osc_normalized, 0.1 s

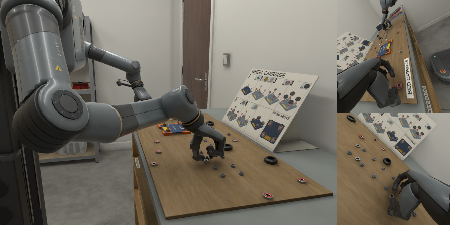R 499 -153 920, 0 0 -100, 99 17 0, 10, tips 17 28 108, 26 65 109, 6 44 75, -13 40 66. L 349 436 935, 0 0 -100, -47 88 0, 15, tips 17 -25 107, 26 -67 109, 6 -44 74, -13 -41 66. Base. Camera 243 -835 1243, 19 95 -23, 98 -19 0

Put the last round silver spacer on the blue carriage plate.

[0.000, 0.001, -0.012, 0.000, 0.000, 0.000, 0.91, 0.000, 0.013, 0.000, 0.000, -0.013, 0.000, 0.000, 0.000, 0.000, 0.000, 0.000, 0.000, 0.000, 0.000, 0.000, 0.000, 0.000, 0.000, 0.69, 0.000, 0.000, 0.000, 0.000, 0.000, 0.000, 0.000, 0.000, 0.000, 0.000, 0.000, 0.000, 0.000, 0.000, 0.000]
